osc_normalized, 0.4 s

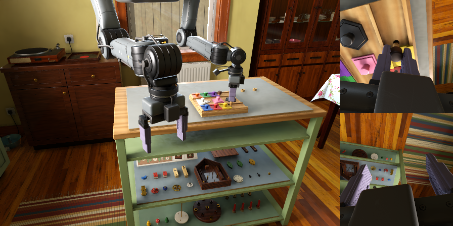R 596 -277 206, 0 0 -100, 0 -100 0, 94. L 301 283 88, 0 0 -100, 71 -71 0, 21. Base. Camera 1031 -529 542, -76 47 -45, 53 85 -1

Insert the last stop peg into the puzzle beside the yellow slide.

[0.000, 0.000, 0.000, 0.000, 0.000, 0.000, -1.00, -0.001, -0.003, -0.059, 0.000, 0.000, 0.000, 0.62, 0.000, 0.000, 0.000]
